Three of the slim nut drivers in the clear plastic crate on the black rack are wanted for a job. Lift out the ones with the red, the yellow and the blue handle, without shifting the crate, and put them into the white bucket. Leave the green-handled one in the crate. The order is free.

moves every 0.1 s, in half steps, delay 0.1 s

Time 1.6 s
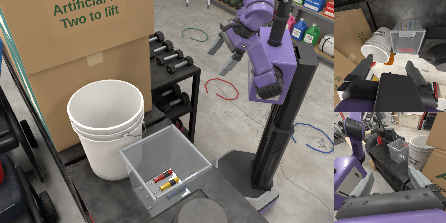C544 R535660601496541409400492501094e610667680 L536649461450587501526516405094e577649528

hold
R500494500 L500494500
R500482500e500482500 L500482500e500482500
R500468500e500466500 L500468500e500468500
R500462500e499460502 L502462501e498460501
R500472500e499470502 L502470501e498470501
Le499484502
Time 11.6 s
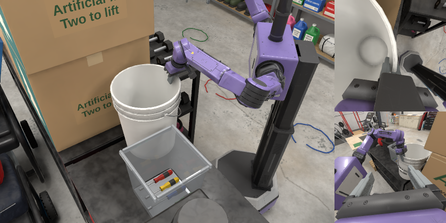C544 R535654601496541409400492501094e610661680 L503717526479594527583502556007e572674451

L539502525
L523508514e499510496
L512512508e497512495
L505512503503500497538e495512497
hold
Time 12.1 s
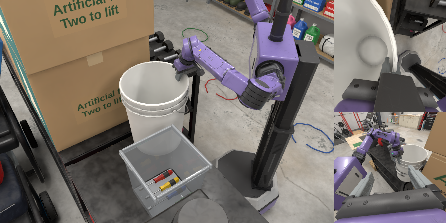C544 R535654601496541409400492501094e610661680 L510717531479594527583502556007e573674450

L500508500
hold
hold
hold
hold
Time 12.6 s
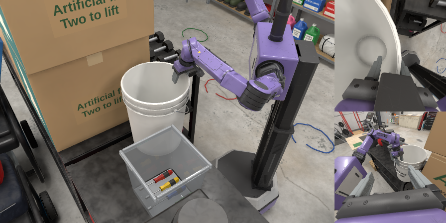C544 R535654601496541409400492501094e610661680 L511719531480594528583500556045e573675450

hold
L492490514502496492497
L482478528502490486500
L467460545503484480500
L456446556504476478500
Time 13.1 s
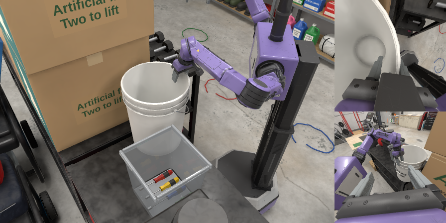C544 R535654601496541409400492501094e610661680 L510717533483594529582497557042e571673452

L440428561503470480500
L429414555502464484500
L420412534501460496500
L416418511498456508500e486462569
L418432480497456518500
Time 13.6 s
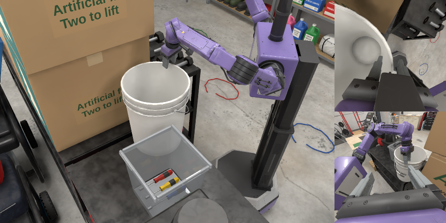C544 R535654601496541409400492501094e610661680 L497703543490596527567486573042e563660470

L423446454495458526500
L430460429492460529500
L433470410492460531500
L438480392492460531500e526500466
L444488377492460529500e527510453
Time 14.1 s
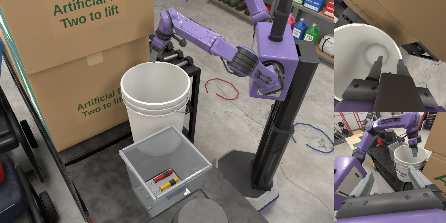C544 R535654601496541409400492501094e610661680 L482692534468593517543498590042e565656474

L451496365493462527500e529516446
L460500357493464525500e533520440
L469506353494466523500e535524439
L477510353494468521500e536530437
L485518355497468518500e535536439
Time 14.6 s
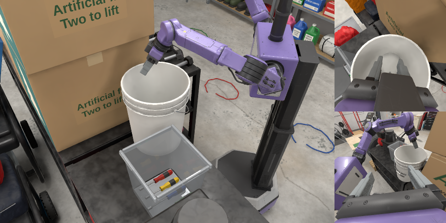C544 R535654601496541409400492501094e610661680 L471691507448585501517509598042e571659463

L491522355498470514500e533544438
L497528356499470510500e527562437
L501534357500472508500e522580435
L506544361501472504500e519590439
L510552362503472503500e518590447
